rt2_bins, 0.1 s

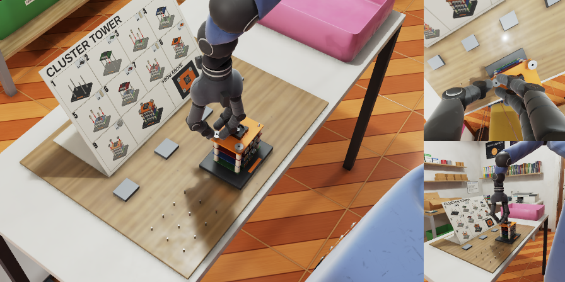R 560 11 146, 0 2 -100, -19 -98 -2, 4, tips 0 -14 176, 15 13 178, -15 12 178. Camera -79 463 1088, 51 -35 -78, -57 -82 0

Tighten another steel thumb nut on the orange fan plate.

0 128 128 129 128 128 166 249 128 128 128 128 128 128 128 128 128
